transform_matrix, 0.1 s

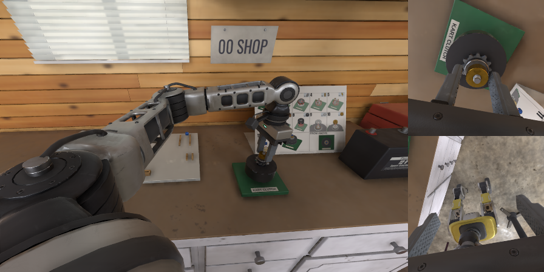R 326 -104 433, 0 0 -100, 0 -100 0, 110. L 504 243 126, 0 1 -100, 44 90 1, 39. Base. Head 50 33. Camera 97 68 450, 54 64 -54, 77 -64 0
right matrix: 1.000 0.000 0.000 0.326 0.000 -1.000 0.000 -0.104 0.000 0.000 -1.000 0.433; gripper: 0.110
left matrix: -0.896 0.445 0.000 0.504 0.445 0.896 0.009 0.243 0.004 0.008 -1.000 0.126; gripper: 0.039
base: 0.000 0.000 0.000
head: 0.873 0.575

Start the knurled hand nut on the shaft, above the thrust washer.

right matrix: 1.000 0.000 0.000 0.325 0.000 -1.000 0.000 -0.103 0.000 0.000 -1.000 0.433
left matrix: -0.923 0.385 0.000 0.504 0.385 0.923 0.009 0.244 0.004 0.008 -1.000 0.126; gripper: 0.044
